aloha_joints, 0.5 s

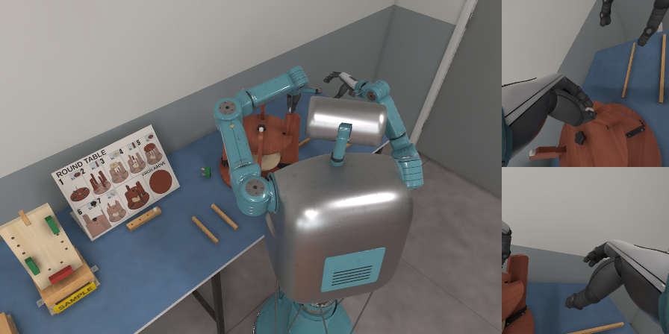R joints 57 35 -15 111 46 -70 41, 619 -200 379, 43 51 -74, 88 -5 47, 81, tips 15 -2 124, 21 95 126, 4 94 125. L joints 114 10 -84 83 69 -84 65, 568 -27 348, 0 0 -100, -99 17 0, 8, tips 15 -35 125, 21 -57 125, 5 -58 125. Torso joints 254. Base. Camera -607 409 1216, 70 -16 -70, -21 -98 2
[1.985, 0.169, -1.458, 1.455, 1.212, -1.468, 1.130, 0.08, 0.015, -0.035, 0.125, 0.021, -0.057, 0.125, 0.005, -0.058, 0.125, 0.999, 0.613, -0.263, 1.941, 0.809, -1.216, 0.707, 0.85, 0.015, -0.002, 0.124, 0.021, 0.095, 0.126, 0.004, 0.094, 0.125, 0.254, 0.000, 0.000, 0.000]

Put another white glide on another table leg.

[1.971, 0.169, -1.464, 1.461, 1.198, -1.459, 1.138, 0.00, 0.015, -0.043, 0.122, 0.021, -0.052, 0.124, 0.004, -0.053, 0.122, 0.998, 0.613, -0.263, 1.941, 0.809, -1.216, 0.707, 0.85, 0.015, -0.002, 0.124, 0.021, 0.095, 0.126, 0.004, 0.095, 0.125, 0.254, 0.000, 0.000, 0.000]
